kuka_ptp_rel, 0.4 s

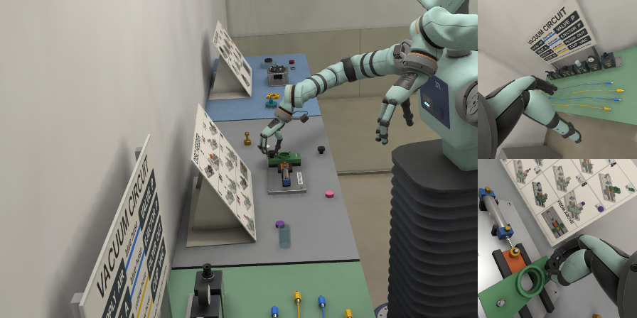R joints 35 68 -35 107 69 -65 50, 517 -310 60, -1 0 -100, 98 21 -1, 17, tips 12 25 103, 20 55 105, 4 53 104. L joints 34 137 -13 105 -94 83 -155, 400 464 442, 0 0 -100, -82 -57 0, 81, tips 13 10 103, 18 -89 104, 3 -90 105. Torso joints 240. Base. Camera 828 1509 922, -10 -90 -43, -99 14 -7

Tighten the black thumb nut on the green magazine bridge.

R: PTP_REL {A1 0.23, A2 -2.03, A3 -0.10, A4 2.03, A5 -5.71, A6 -8.25, A7 16.81}
R: GRIP(1.2)
R: SET_thumb({thumb_x 0.6, thumb_y 2.0, thumb_z -1.1})
R: SET_index({index_x -0.1, index_y -1.8, index_z -0.7})
R: SET_middle({middle_x -0.1, middle_y -1.6, middle_z 0.0})
L: PTP_REL {A1 -0.08, A2 0.00, A3 0.08, A4 -0.01, A5 -0.01, A6 0.01, A7 0.02}
